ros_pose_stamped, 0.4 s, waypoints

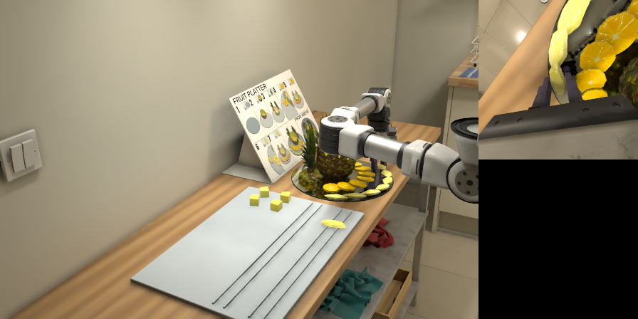R 577 -420 18, -9 8 -99, 54 84 2, 27. Base. Camera 128 1129 718, 50 -78 -39, -85 -52 -4
pose: {position: {x: 0.5772, y: -0.4199, z: 0.0177}, orientation: {x: -0.279, y: -0.958, z: -0.026, w: 0.056}}
gripper: {position: 0.0273}
base: {forward: 0.0000, left: 0.0000, turn_left: 0.000}

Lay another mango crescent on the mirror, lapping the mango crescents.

pose: {position: {x: 0.5773, y: -0.4198, z: 0.0176}, orientation: {x: -0.279, y: -0.958, z: -0.024, w: 0.056}}
gripper: {position: 0.0323}
base: {forward: -0.0001, left: 0.0001, turn_left: 0.000}
